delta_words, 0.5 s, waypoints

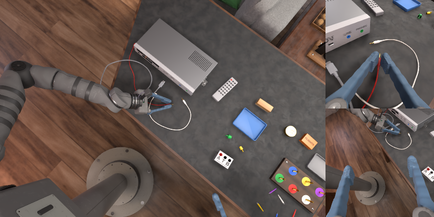R 99 613 -182, -40 66 64, 89 11 45, 124. L 32 904 189, 83 55 6, 7 -1 -100, 5. Camera 947, 1 98 18, 100 -1 0

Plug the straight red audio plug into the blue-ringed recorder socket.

R right 0 tipaway 0 L right 16 up 1 away 38 tipaway 1 ccw 31 close 5
